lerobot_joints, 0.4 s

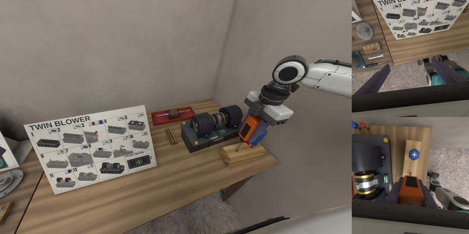R joints 118 79 -113 116 97 -91 127, 377 -379 191, 0 1 -100, -100 1 0, 42. L joints 149 65 -113 112 -56 110 -132, 330 320 387, 0 0 -100, 0 -100 0, 128. Torso joints 406. Base. Camera 151 -21 562, 72 -19 -67, -25 -97 0
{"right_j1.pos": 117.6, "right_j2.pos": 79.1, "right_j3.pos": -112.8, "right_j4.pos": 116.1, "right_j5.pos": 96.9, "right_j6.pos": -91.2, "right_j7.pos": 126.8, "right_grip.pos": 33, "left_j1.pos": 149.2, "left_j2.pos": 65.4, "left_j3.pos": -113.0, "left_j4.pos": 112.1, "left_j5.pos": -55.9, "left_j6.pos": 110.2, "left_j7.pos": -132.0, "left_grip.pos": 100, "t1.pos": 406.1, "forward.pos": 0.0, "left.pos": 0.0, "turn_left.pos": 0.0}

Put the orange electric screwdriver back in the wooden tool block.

{"right_j1.pos": 117.1, "right_j2.pos": 79.2, "right_j3.pos": -112.9, "right_j4.pos": 116.2, "right_j5.pos": 96.5, "right_j6.pos": -90.7, "right_j7.pos": 126.8, "right_grip.pos": 25, "left_j1.pos": 149.2, "left_j2.pos": 65.5, "left_j3.pos": -113.0, "left_j4.pos": 112.1, "left_j5.pos": -55.9, "left_j6.pos": 110.2, "left_j7.pos": -132.0, "left_grip.pos": 100, "t1.pos": 406.2, "forward.pos": 0.2, "left.pos": 0.1, "turn_left.pos": 0.0}
